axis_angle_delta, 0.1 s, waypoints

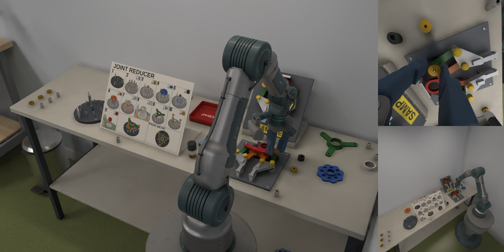R 497 65 910, -8 4 -100, -89 45 9, 32. Base. Camera -572 -524 1911, 59 56 -59, 66 -75 -5

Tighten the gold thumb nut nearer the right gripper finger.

position: -0.2 -0.4 0.0; rotation: -0.02 0.03 1.00 17.9
base: 0.0 -0.1 0.0
